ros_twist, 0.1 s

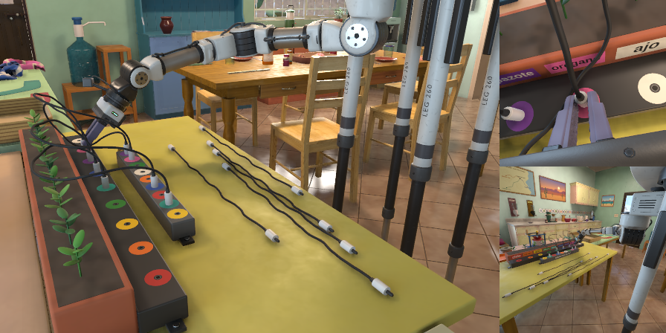R 934 -281 65, 67 -1 -75, 0 -100 1, 13. Base. Camera 1079 862 434, -46 -80 -38, -87 49 1

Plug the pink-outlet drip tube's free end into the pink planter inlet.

twist: {linear: {x: 0.007, y: -0.006, z: -0.016}, angular: {x: 0.00, y: 0.00, z: 0.00}}
gripper: {position: 0.000}
cmd_vel: {linear: {x: 0.000, y: 0.000}, angular: {z: 0.00}}
